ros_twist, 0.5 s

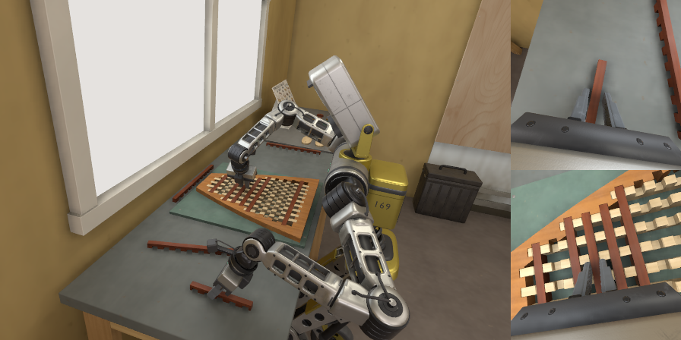R 444 -114 37, 0 -49 -87, -100 -1 0, 15. L 321 441 23, 50 -1 -87, -2 -100 0, 25. Base. Camera 73 1024 670, 25 -87 -42, -95 -31 8

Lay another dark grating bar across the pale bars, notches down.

right_twist: {linear: {x: 0.000, y: 0.000, z: -0.001}, angular: {x: 0.00, y: 0.00, z: 0.00}}
right_gripper: {position: 0.026}
left_twist: {linear: {x: 0.000, y: 0.000, z: 0.000}, angular: {x: 0.00, y: 0.00, z: 0.00}}
left_gripper: {position: 0.000}
cmd_vel: {linear: {x: 0.000, y: 0.000}, angular: {z: 0.000}}
